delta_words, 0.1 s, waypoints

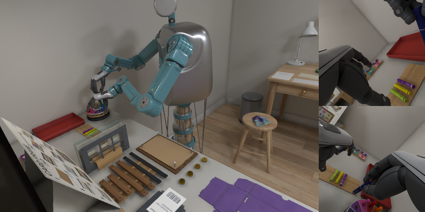R -409 480 1166, -10 96 -26, -76 -24 -61, 2, tips 15 38 124, 24 56 126, 7 54 125. L -400 538 1036, -39 91 -15, 84 42 35, 54, tips 15 0 124, 15 -94 125, 7 -43 74. Base. Camera 1496, -3 46 89, 100 8 0

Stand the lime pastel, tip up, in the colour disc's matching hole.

R right 1 down 17 away 20 tipaway 5 cw 16 tipleft 5 close 2t502511496i498492497m500497499 L left 30 down 48 near 20 tipaway 14 ccw 17 tipright 11 open 1t500499500i500500500m500500500 B500500500
